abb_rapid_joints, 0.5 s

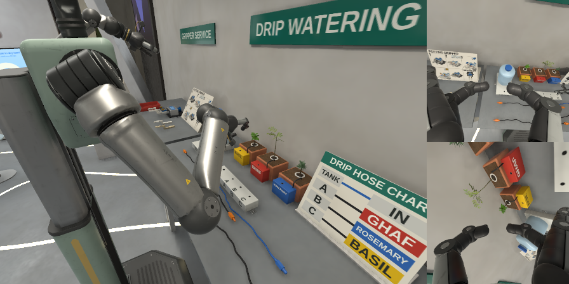R joints 25 32 -39 127 -41 -68 -63, 560 -49 1089, 77 29 -58, -64 43 -64, 28, tips 0 -24 129, 23 101 131, 0 22 130, -23 101 131. L joints 91 127 -40 142 -64 19 -145, 364 457 1400, 85 -1 -53, 0 -100 2, 28, tips 0 24 129, 23 -102 129, 0 -22 131, -23 -102 129. Torso joints 861. Base. Camera 115 -714 1452, 38 80 -46, 90 -44 -3
T_ROB_R: MoveAbsJ [25.1,31.8,-39.4,127.2,-41.3,-67.9,-63.5], vmax, fine, tool0;
T_ROB_R: g_MoveTo 27.6;
T_ROB_R: Set_thumb [0.0,-23.7,128.8];
T_ROB_R: Set_index [23.0,100.9,130.8];
T_ROB_R: Set_middle [0.0,21.6,130.4];
T_ROB_R: Set_ring [-23.0,100.9,130.7];
T_ROB_L: MoveAbsJ [91.1,127.5,-39.7,142.3,-64.4,18.5,-145.3], vmax, fine, tool0;
T_ROB_L: g_MoveTo 27.8;
T_ROB_L: Set_thumb [0.0,23.6,129.2];
T_ROB_L: Set_index [23.0,-102.3,129.2];
T_ROB_L: Set_middle [0.0,-21.8,130.5];
T_ROB_L: Set_ring [-23.0,-102.3,129.2];
Set_torso [861.2];
Set_base [0.0,0.0,0.0];

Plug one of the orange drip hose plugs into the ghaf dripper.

T_ROB_R: MoveAbsJ [3.7,6.6,-13.7,126.1,-56.1,-87.2,-49.8], vmax, fine, tool0;
T_ROB_R: g_MoveTo 28.1;
T_ROB_R: Set_thumb [0.0,-24.5,129.4];
T_ROB_R: Set_index [23.0,103.2,128.5];
T_ROB_R: Set_middle [0.0,21.9,130.3];
T_ROB_R: Set_ring [-23.0,103.2,128.5];
T_ROB_L: MoveAbsJ [91.0,127.4,-39.5,142.4,-64.4,18.4,-145.1], vmax, fine, tool0;
T_ROB_L: g_MoveTo 28.0;
T_ROB_L: Set_thumb [0.0,23.8,129.1];
T_ROB_L: Set_index [23.0,-103.1,128.5];
T_ROB_L: Set_middle [0.0,-21.7,130.1];
T_ROB_L: Set_ring [-23.0,-103.1,128.5];
Set_base [-0.2,-0.2,0.0];
